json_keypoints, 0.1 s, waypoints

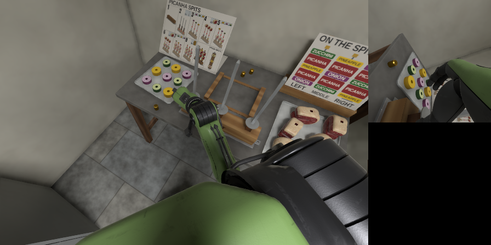R 494 -200 160, 41 -38 -83, 86 45 22, 67, tips 15 6 124, 24 87 125, 7 88 125, -10 40 66. Base. Camera 110 -28 713, 46 -20 -87, -40 -92 0
{"arm": {"points": [444.2, -154.2, 258.9, 456.3, -220.0, 150.2, 531.3, -180.7, 169.5], "thumb": [15.2, 5.8, 124.2], "index": [23.5, 87.5, 125.2], "middle": [6.7, 87.7, 125.0], "ring": [-10.0, 40.1, 65.8]}, "base": [0.0, 0.0, 0.000]}

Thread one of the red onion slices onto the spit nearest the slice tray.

{"arm": {"points": [444.0, -153.7, 258.6, 456.6, -220.5, 150.5, 531.7, -180.2, 169.6], "thumb": [15.0, 5.2, 123.9], "index": [23.5, 87.7, 125.2], "middle": [6.7, 87.9, 125.0], "ring": [-10.0, 40.1, 65.9]}, "base": [50.7, 3.6, 0.145]}
